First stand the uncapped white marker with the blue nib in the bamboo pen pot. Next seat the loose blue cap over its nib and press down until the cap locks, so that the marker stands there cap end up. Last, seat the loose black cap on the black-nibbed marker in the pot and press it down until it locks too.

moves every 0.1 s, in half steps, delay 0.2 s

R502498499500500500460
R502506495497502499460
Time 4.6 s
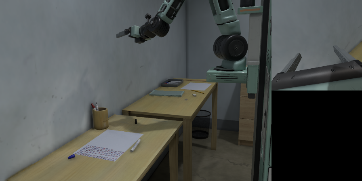C512 R485508591433520572575524562110e579431545

R502516487490502498460
R502540474478506493500
R503562462466510491460
R503588449454514486472
R504602439444516484500
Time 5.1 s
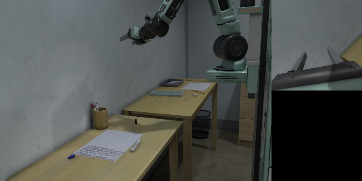C512 R486513588436529571577528557070e579431545

R505612432439516482500
R508614428437518483500
R509614427439518482500
R511614426439516482500
R516612431442516483500
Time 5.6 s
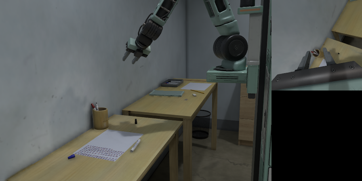C512 R487539573452567556588538530042e571434543

R519610433444516484500
R522610434444516484500
R524610433444514484500
R524610433444516484500
R524610433444516484500
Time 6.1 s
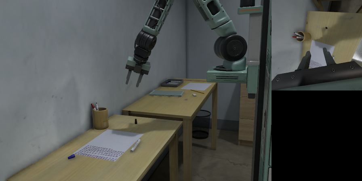C512 R491567557469592523595532500042e557440546

R522608434445516486500
R520606435445514486500
R519600436447514485500
R515592442452512487500
R511576452463510490500
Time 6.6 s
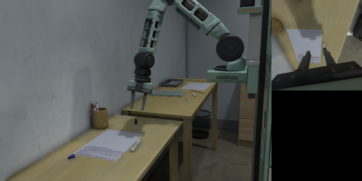C512 R495593541482597482596514477042e539457567

R508558464474506493500
R506536477484504495500
R502518487
R502506495
hold
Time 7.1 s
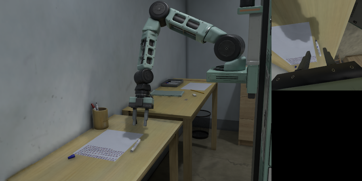C512 R497608532487591460595500468042e530480588

hold
hold
hold
R504498498
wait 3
R500506496
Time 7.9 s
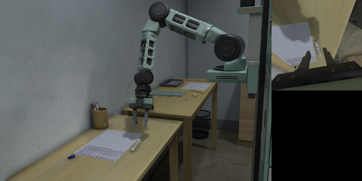C512 R497609531487591460595500469042e530481588

R501514493
R500530487
R499542485
R497550481
R496550484
R497542486
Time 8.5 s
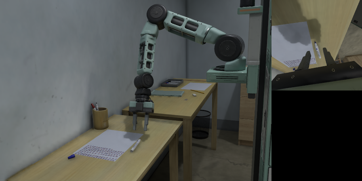C512 R497614529487591460595500469042e526485585

R498528488
R500516491
R500508496
hold
hold
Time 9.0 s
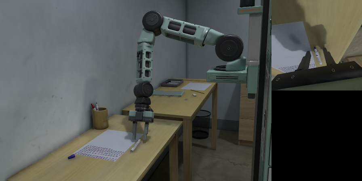C512 R496623526487591460595500469042e521492579

R501500497498500501460
R501500497498500501460
R502498499500500500460
hold
hold
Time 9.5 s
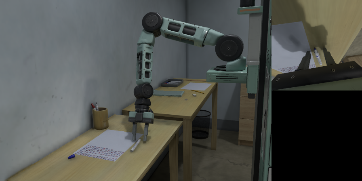C512 R496624526487590459595500469042e521493580

R502500499501500502475
hold
hold
hold
hold
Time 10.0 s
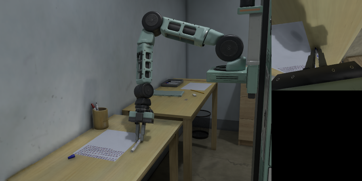C512 R496624526486591460595500469012e521492579

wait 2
R500490500
R499480503503498501500
R491464514509494504500
R483452527516488510500
R470438547528480515500
R459430564540472520500
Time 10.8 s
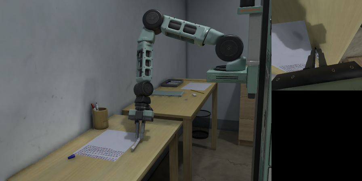C512 R496621527486591462595502470012e522489578

R450426578549468524500
R445424585552466527500
R442422587553466529500
R442420587553464529500
R440420588553464529500
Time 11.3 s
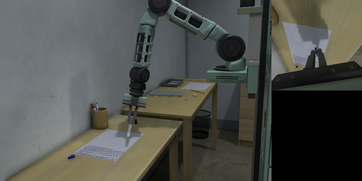C512 R486605543476596488597524496012e528468558

R438422589553464529500
R437424591554466530500
R437424591554464530500
R437424591556464529500
R437426591556464529500
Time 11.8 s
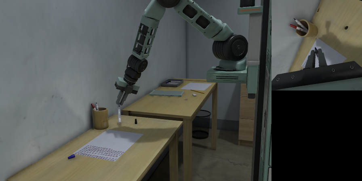C512 R471587564453587517584538538012e533464524

R441430585557464531500
R445436576554464530500
R453444561551466528500
R461456547544472524500
R474470532533478519500
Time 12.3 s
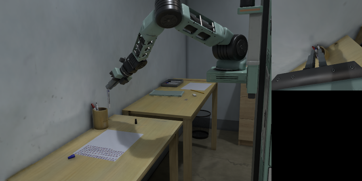C512 R456570585427561532558530575012e529485503

R483480520522486511500
R494488510510492506500
R499496503504498503500
R503500501501500502500
hold
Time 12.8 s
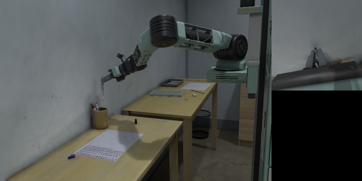C512 R450563592415542532542517589012e524502501

hold
R502504499
R501512497
R500528496
R501542493
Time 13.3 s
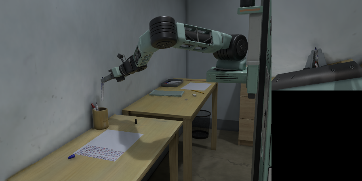C512 R450564593415542532541516590012e524503501

R499562489
R498572488498500501500
R495582487
R495580487
R497576486
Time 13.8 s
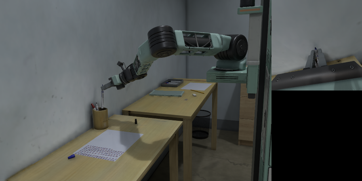C512 R449576591415542532541517589012e523513500

R499562489
R499536494
hold
hold
R499498485502494499540
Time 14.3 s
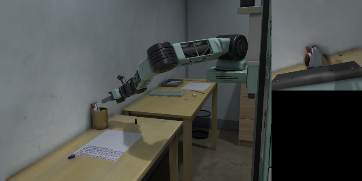C512 R448592589415542531541517589000e523527499

R495498469503488496540
R489500440503476494540
R483500416507464492540
R478504389509456491540
R475506375510454488527
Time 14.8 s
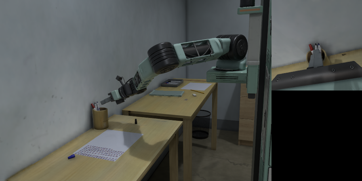C512 R447592583413543526535515592000e524527497

R475512366508458489500
R477516370507464492500
R479522373503472494500
R479526373504476495500
R481528372504474495500
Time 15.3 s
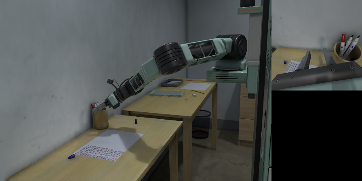C512 R441595554413550499502507600042e529527489

R481532372505468493500
R482534374508460489500
R483536376510452488500
R485536381510448488500
R486536395510452488500
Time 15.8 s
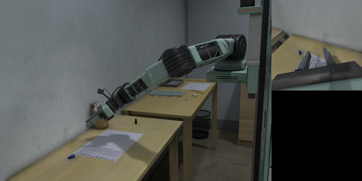C512 R436603523419555480477503597042e536530481

R489530418506462490500
R491522444503474494500
R493512470501486497500
R495506487
hold
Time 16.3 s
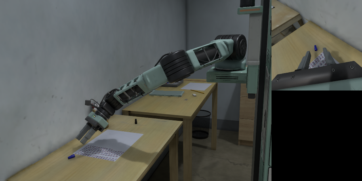C512 R433611500435563458445500584042e534534484

R500500500500500500500
hold
hold
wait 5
R496502497
R492510493
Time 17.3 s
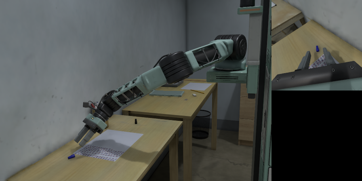C512 R432612499437564456443500582042e533535485

R482522487
R475532482
R470536477500502500500
R470536477
R477528483
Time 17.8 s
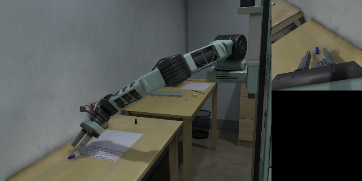C512 R428617496437564456443500582042e532538487

R485520488
R490512494
R495506496
R499502498
hold
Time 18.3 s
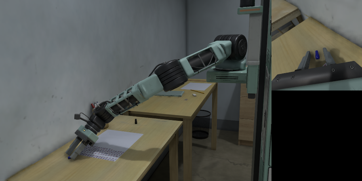C512 R423623493437564457444500583042e530543492

hold
R502498499501500502460
R502498499500500500460
R502498499500500500460
R500496500
R500496500500500500484
hold
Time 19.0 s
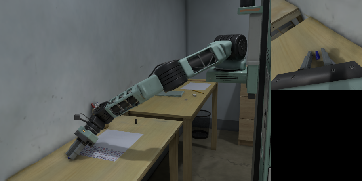C512 R423623492436564457444500583016e530544492

hold
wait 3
R505492504
R510486511
R520480526
R531478542
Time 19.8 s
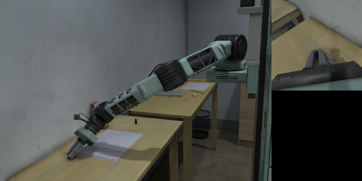C512 R423623493437564457444500583013e530543492

R545482569
R556490586
R565496599
R566500601e496510509
R562506596
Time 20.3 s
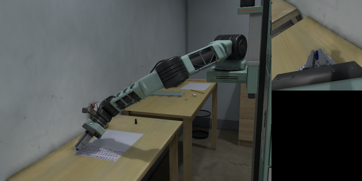C512 R431619505436564457444500583013e530540490

R555510584
R541514562
R528516542
R516512521
R507508510502500499514
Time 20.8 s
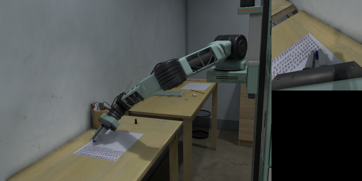C512 R444621527436564457444500583013e529543493

hold
R502500499
hold
R502498499
hold
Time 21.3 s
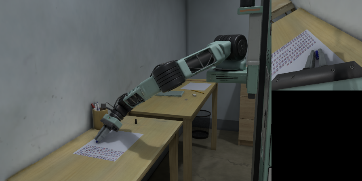C512 R446623530437565457444500583026e528544495

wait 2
R502496499
R502494499503500496500
R502490499510500488500
R499490498516500478500
R501490497523500466500
R502490499529500456500
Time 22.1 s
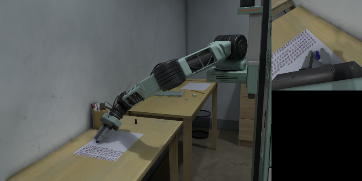C512 R446622530440569460444500583027e528543494

R503492501533500451500
R501496502534500448500e495496507
R501500502536500447500
R504502503536500447500
R503502501532500454500
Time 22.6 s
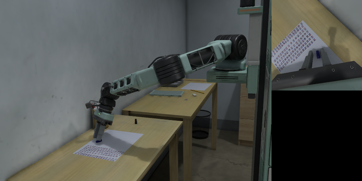C512 R446621529471594480444501583027e528538492

R504502503529500460500
R503502501521500471500
R503500501514502479500
hold
R502498499
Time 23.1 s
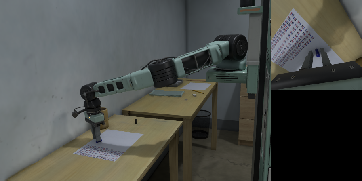C512 R446622530504600503444500583027e523542502

hold
hold
R502500499
R502502499500498500500
R502506499
R502508499
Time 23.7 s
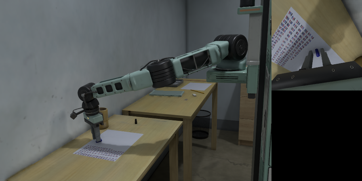C512 R446622530507600505444500583027e522543504

R503510501499500503500
R502510499
R502506499499498503500
R500504500
hold
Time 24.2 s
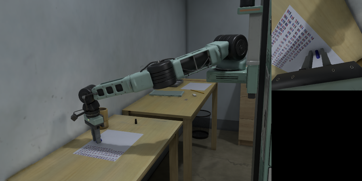C512 R446624530506600504444500583027e522544504

hold
hold
R502498499500500500474
hold
hold
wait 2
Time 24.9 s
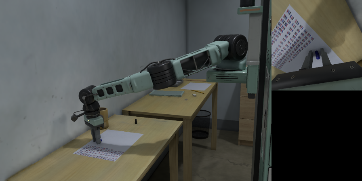C512 R446625530506600504443500582015e522544504

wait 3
R503490501
R501482502499502503500
R500468509496504509500
R497460520494508519500
R495450534492516531500
